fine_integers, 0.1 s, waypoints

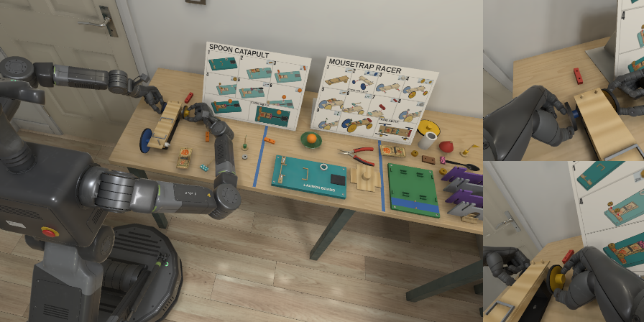R 570 -231 38, 8 90 -44, 99 -2 14, 18, tips 13 24 124, 15 69 125, 7 45 65, -10 42 58, -22 40 53. L 571 -107 42, -19 -47 -86, -98 1 21, 15, tips 15 -25 125, 15 -66 125, 7 -44 74, -10 -40 66, -21 -39 60. Base. Camera -276 -606 1023, 55 9 -83, 19 -98 2
56954,-23077,3779,-15191,-16213,-10952,1799,1281,2385,12411,1529,6895,12500,686,4472,6492,-985,4167,5828,-2173,4043,5303,57054,-10689,4214,19047,-18283,2651,1484,1534,-2480,12504,1531,-6575,12543,656,-4353,7380,-963,-4014,6619,-2136,-3937,5987,0,0,0

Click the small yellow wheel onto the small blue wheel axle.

56991,-23077,3784,-15253,-16181,-10999,1984,1484,2289,12411,1528,7164,12527,637,4427,7050,-985,4056,6272,-2154,3987,5674,57107,-10706,4180,19118,-18188,2595,1309,1555,-2697,12455,1533,-6522,12535,648,-4378,7311,-967,-4017,6593,-2120,-3939,5998,-8,43,8
